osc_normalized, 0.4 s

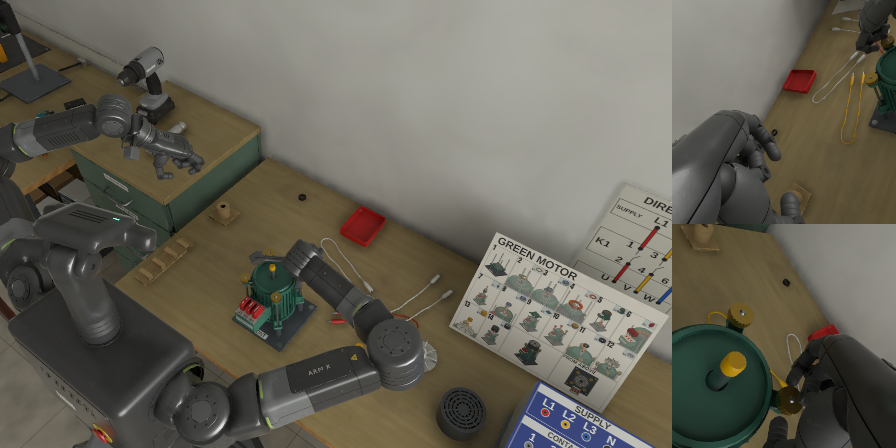R 460 -85 171, 0 -1 -100, 85 52 -1, 20, tips 17 22 106, 17 71 107, 7 44 74, -10 41 66, -21 39 59. L 420 247 352, 1 0 -100, -82 58 -1, 20, tips 17 -22 106, 17 -72 108, 6 -43 74, -10 -40 66, -22 -39 60. Base. Camera -146 -537 1225, 57 34 -75, 56 -83 5

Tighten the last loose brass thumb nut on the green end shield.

[0.003, 0.004, 0.002, 0.017, 0.002, 0.707, 0.60, 0.000, 0.000, 0.000, 0.000, 0.000, 0.000, 0.000, 0.000, 0.000, 0.000, 0.000, 0.000, 0.000, 0.000, 0.000, 0.000, -0.003, 0.001, 0.000, 0.000, 0.000, 0.58, 0.000, 0.000, 0.000, 0.000, 0.000, 0.000, 0.000, 0.000, 0.000, 0.000, 0.000, 0.000, 0.000, 0.000, 0.000, 0.000, 0.000, 0.000]
